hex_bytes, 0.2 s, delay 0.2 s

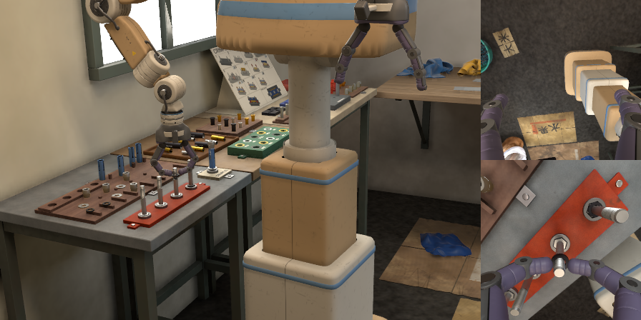R -192 581 1706, 0 100 0, 97 0 23, 15, tips 0 -17 130, 0 15 130. L 231 226 1147, 0 100 0, -84 0 54, 126, tips 0 75 146, 0 -74 147. Base. Camera 641, -1 30 95, 100 3 0

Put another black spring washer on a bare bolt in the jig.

8008058E4800800800FEC800800800800800800800800800800800800000800800800800800800800800800
